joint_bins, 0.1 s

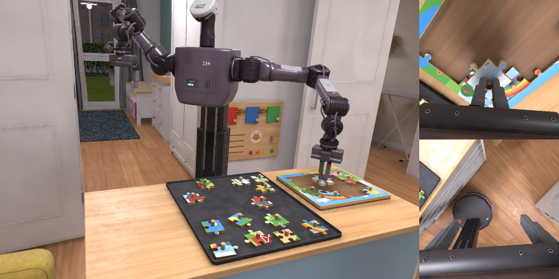R joints -9 136 36 125 -75 48 150, 367 -247 384, 0 0 -100, 0 -100 0, 110. L joints 93 110 -110 94 -72 -2 -115, 248 600 79, 0 0 -100, 17 98 0, 11. Torso joints 761. Base. Camera 1488 563 547, -90 -33 -28, -36 93 5

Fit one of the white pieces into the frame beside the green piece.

128 128 128 128 128 128 128 255 127 129 126 126 132 129 125 0 128 128 128 128
